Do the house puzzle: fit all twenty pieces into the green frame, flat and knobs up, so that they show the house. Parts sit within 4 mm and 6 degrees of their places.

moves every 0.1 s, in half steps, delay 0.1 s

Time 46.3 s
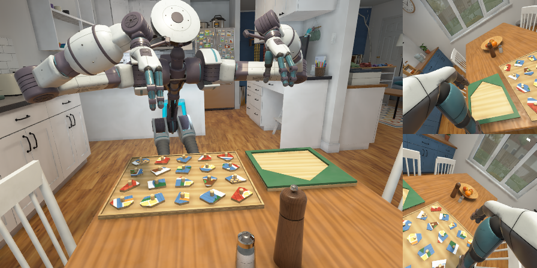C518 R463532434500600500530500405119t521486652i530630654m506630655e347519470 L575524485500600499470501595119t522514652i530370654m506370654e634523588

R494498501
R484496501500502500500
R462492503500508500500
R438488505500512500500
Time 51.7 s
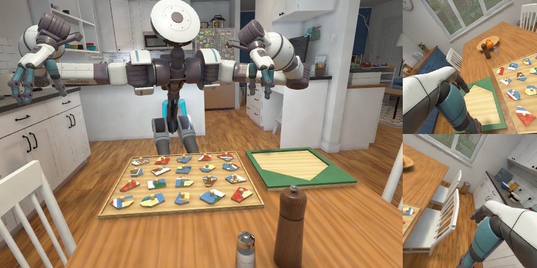C518 R369526443500600500471500404119t521486652i530630654m506630655e297511544 L556535474500600500466500594053t521495654i521397655m509446593e630529567

L427536459500496498500t500490500i500511500e472492424
L427534459t500490500i501511500e470488426
R498500500 L428532460500496500500t500490500i501511500e469484429
L428534460t500490500i501510500e465484429
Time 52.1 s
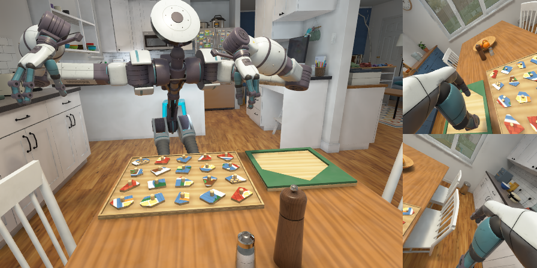C518 R369526443500600500471500404119t521486652i530630654m506630655e297510544 L540542465500600500464500593034t521483653i522411655m509446593e623529550

L429534458498496500500t500490500i500505500e461492430
L427536459498496500500t500489500i501504500e459490432
L427534459498496500500t500489500i500502500e457482435
L428532460t500497499i501505499m500500499e451490434
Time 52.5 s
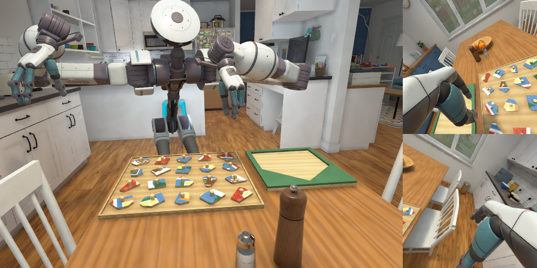C518 R369526443500600500471500404119t521486652i530630654m506630655e297511544 L525550456500600500461500592018t521470654i523419655m509446593e615527535

L430534460500496500500t501489497i502514496m500500496e447508433
L428536460500496500500t500498500i500499500m499500500e445496435
L427536459498496500500t500497500i499500500m500500501e448478440
L429534458498496500500t501491498i501506499m500500498e442486441
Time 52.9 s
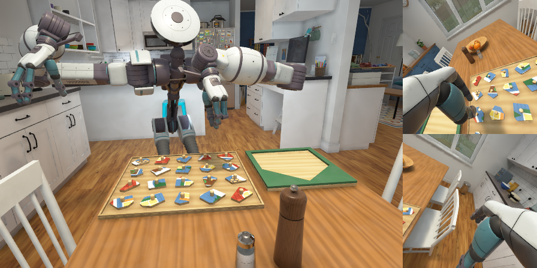C518 R369526443500600500471500404119t521486652i530630654m506630655e297511544 L510557448500600500458500591007t522463652i524425653m508446592e603525520

L430534460t499501500i499496501m500500501e437508443
L428534460498498500500m500500501e435516445
L427534459498496500500t499506502e433518447
L427534459e430518450
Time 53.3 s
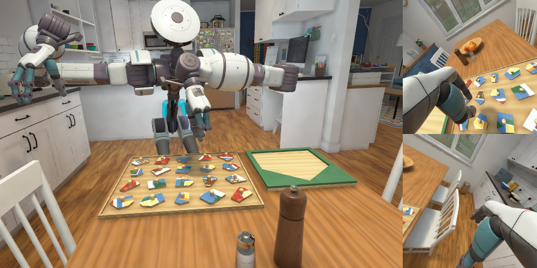C518 R369526443500600500471500404119t521486652i530630654m506630655e297511544 L495564439500600500456500590009t521463652i523421655m508446593e591525508

L427534459498496500500e430516454
L428534460498496500500e427516457
L428534460498496500500e428516460
L430536460e428516464
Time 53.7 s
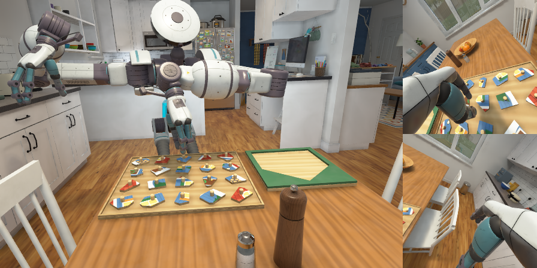C518 R369526443500600500471500404119t521486652i530630654m506630655e297511544 L479571431500600500453500588011t521464653i523420655m509446593e575528498

L432536460498496500500e427518467
L439534465e432518472
L448532469498498500500e445516480
L461530479e461514487
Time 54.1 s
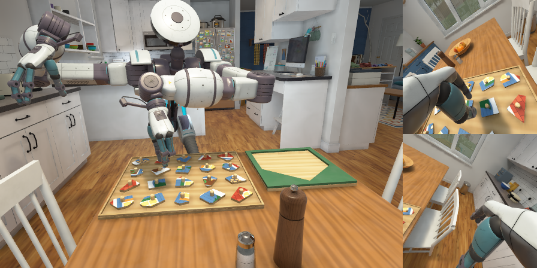C518 R369526443500600500471500404119t521486652i530630654m506630655e297511544 L465579423500600501451500587011t521464653i523420655m509446593e560532491

L475528486
L489520494
L495510497
L500502500500498500500
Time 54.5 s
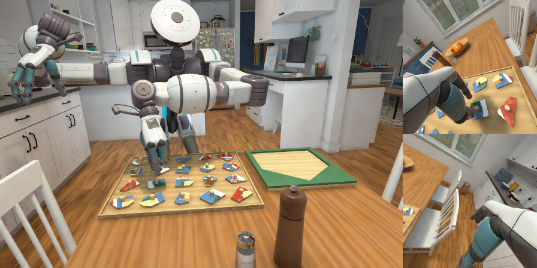C518 R369526443500600500471500404119t521486652i530630654m506630655e297511544 L460584420500600500451500587011t521464653i523420655m509446593e553535489

hold
L500500500
hold
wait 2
L499510504
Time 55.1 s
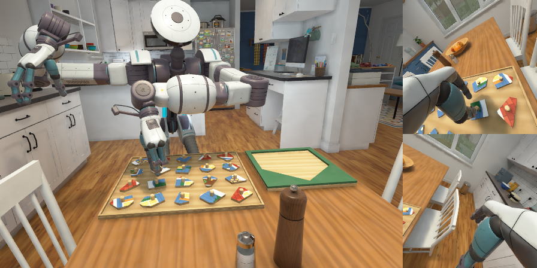C518 R369526443500600500471500404119t521486652i530630654m506630655e297511544 L460584420500600500450500587011t521464653i523420655m509446593e553535489

L497522507
L497528507
L497524505
L498516502
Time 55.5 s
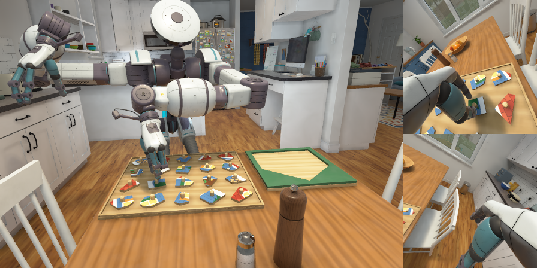C518 R369526443500600500471500404119t521486652i530630654m506630655e297511544 L460588421500600500450500587011t521464653i523420655m509446593e553537489

hold
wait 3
L500504500
L500506500
L500506500
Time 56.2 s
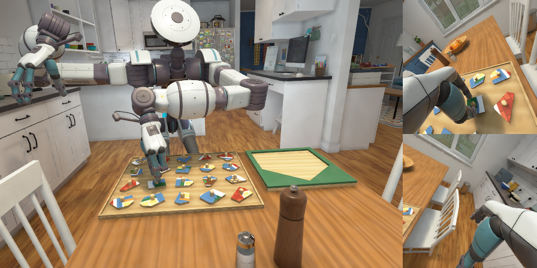C518 R369526443500600500471500404119t521486652i530630654m506630655e297511544 L460590421500600500450500587011t521464653i523420655m509446593e553539489

L500504500
L500506500
L500506500
L500506500e502496500
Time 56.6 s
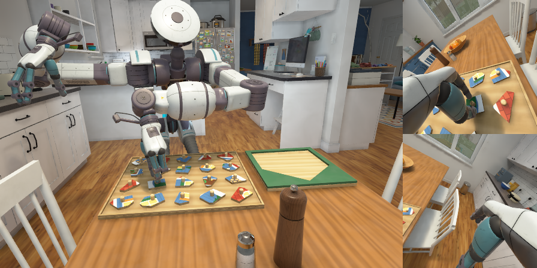C518 R369526443500600500471500404119t521486652i530630654m506630655e297511544 L460591421500600500450500587011t521464653i523420655m509446593e553539490

L500506500
L500506500
L500506500
L500506500
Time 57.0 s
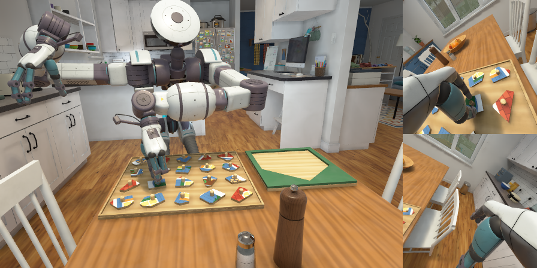C518 R369526443500600500471500404119t521486652i530630654m506630655e297511544 L460593421500600500450500586011t521464653i523420655m509446593e553539489

L500506500
L500506500
L500506500
L500500500
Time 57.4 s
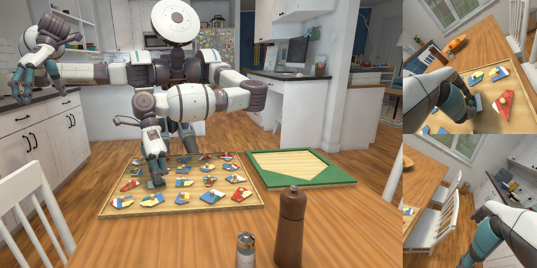C518 R369526443500600500471500404119t521486652i530630654m506630655e297511544 L460594421500600500450500586011t521464653i523420655m509446593e553540490

hold
hold
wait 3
L502498500t500495500i500503500
L504496499t500494500i500504500
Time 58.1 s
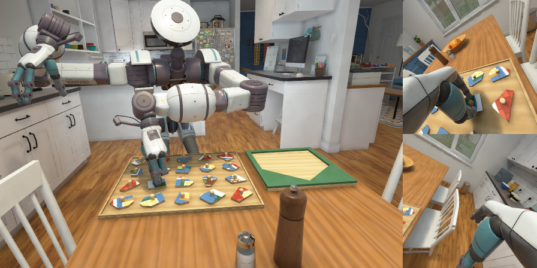C518 R369526443500600500471500404119t521486652i530630654m506630655e297511544 L460594421500600500450500587011t521464653i523420655m509446593e553540490

Lt500494500i501505500
Lt500495500i501505500
L500502500t500495500i501505500
L500504498t500495500i500505500
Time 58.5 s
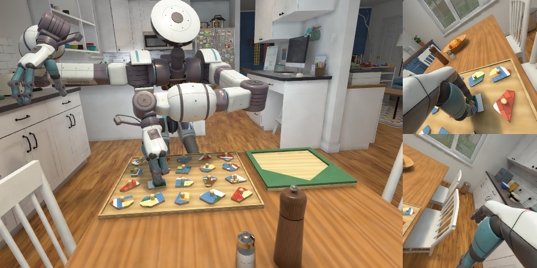C518 R369526443500600500471500404119t521486652i530630654m506630655e297511544 L460593421500600500450500587002t521458653i524425655m509446593e553540490

Lt500499500i500501500
L500504500t500496498i500504498m500500499
Lt501492497i501507497m500501496
L500498500t501491497i501509497
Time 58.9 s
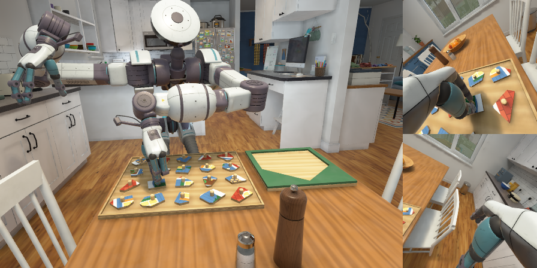C518 R369526443500600500471500404119t521486652i530630654m506630655e297511544 L460593421500600500450500587000t521456654i524427655m509446593e553540490

L500476500m500500496
L500452500500502500500m500500496
L511438504500504500500m500500496e516466499
L526442509500508500500m500500496e536464508
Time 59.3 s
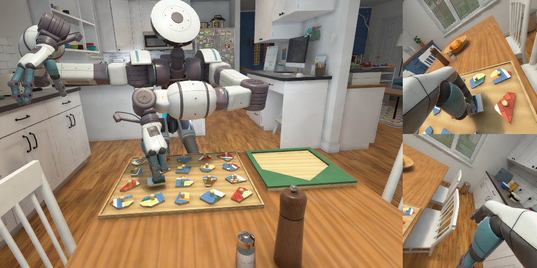C518 R369526443500600500471500404119t521486652i530630654m506630655e297511544 L460589421500600500450500587000t521455653i524428655m509446588e554538489

L559460520500520500500e578474528
L593482532502532502500m500500496e620488553
L622498543502540502500e649496578
L633500547502544502500m500500496e656496597
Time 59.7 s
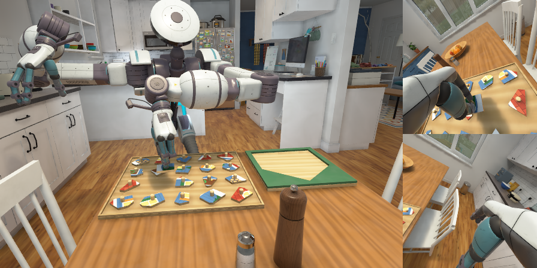C518 R368526443501600500471500404119t521486652i530630654m506630655e297511544 L471580425501600500463501593000t521455653i524428655m509446583e568533495

L635500546502546502500e651498613
L633500547502546502500m500499498e643494624
L633502549502546502500e631492635
L635502548503546504500e618490641
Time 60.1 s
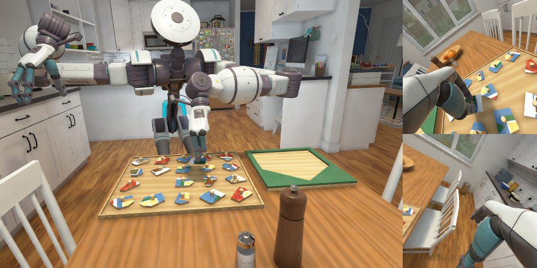C518 R369526443501600500471500404119t521486652i530630654m506630655e297511544 L499580434501600500495501600000t521455653i524428655m509446579e599531517

L635502546503546504500e601486642
L635502546503546504500e587488643
L635500546500546502500e570488638
L635502546500546502500e556488630
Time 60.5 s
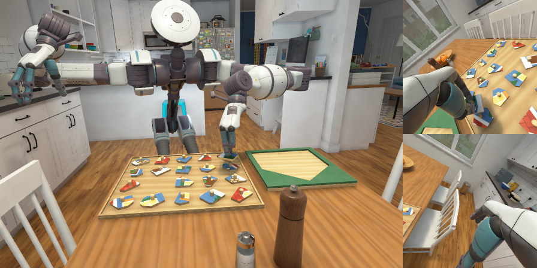C518 R369526443501600500471500404119t521486652i530630654m506630655e297511544 L527580444501600500528500596000t521455653i524428655m509445579e621529546

L637500546502546502500e544488618
L637500546503546504500e534490606
L636500544503546504500
L636500544502546502500
